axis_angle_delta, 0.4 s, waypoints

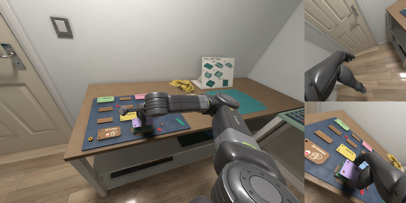R 433 -253 73, 1 0 -100, 94 -34 1, 53, tips 15 13 124, 24 81 125, 7 81 125, -10 43 56, -22 42 51. L 404 450 289, 0 0 -100, -100 0 0, 96, tips 15 12 123, 21 -106 124, 4 -106 125, -13 -107 122, -28 -104 102. Base. Head -38 30. Camera 151 -54 471, 59 -53 -61, -60 -79 11

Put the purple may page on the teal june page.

right position: 0.0 0.0 -0.3; gripper: 3.8; thumb: 0.1 1.8 -0.3; index: 0.0 -0.9 -0.1; middle: 0.0 -1.0 -0.2; ring: 0.0 0.0 0.0; little: 0.0 0.0 0.0
left position: 0.0 0.0 0.0; rotation: -0.80 0.59 0.09 0.1
